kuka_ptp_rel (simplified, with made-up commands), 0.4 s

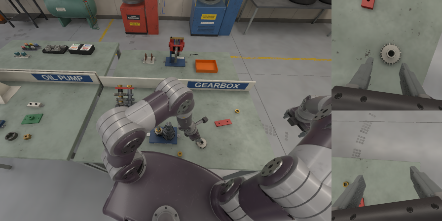R joints 30 17 39 74 -27 30 -128, 482 -488 1111, 23 -39 -89, -87 -49 -1, 94. L joints -33 17 59 93 138 19 16, 362 -65 942, 23 -41 -88, -86 -51 1, 56. Torso joints 819. Base. Camera 9 20 1683, 52 17 -83, 31 -95 0

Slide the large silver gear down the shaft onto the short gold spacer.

R: PTP_REL {A1 -0.07, A2 -0.17, A3 0.08, A4 0.11, A5 -0.12, A6 -0.01, A7 0.16}
L: PTP_REL {A1 -3.88, A2 8.81, A3 2.31, A4 -10.73, A5 4.72, A6 -0.91, A7 -1.53}
